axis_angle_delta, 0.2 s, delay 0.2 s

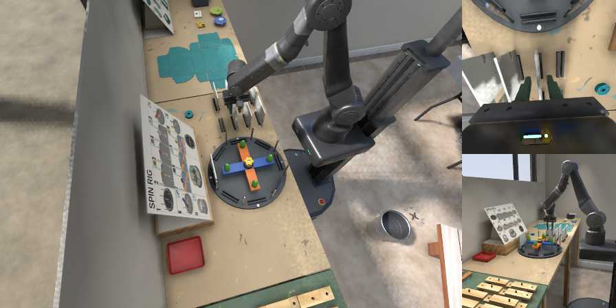R 446 -223 103, 0 0 -100, 100 -8 0, 32. Base. Camera 692 405 917, -17 -45 -88, -95 31 2

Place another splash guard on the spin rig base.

position: 0.1 0.0 -0.5; rotation: -0.59 -0.81 0.05 0.2
base: 0.0 0.0 0.0
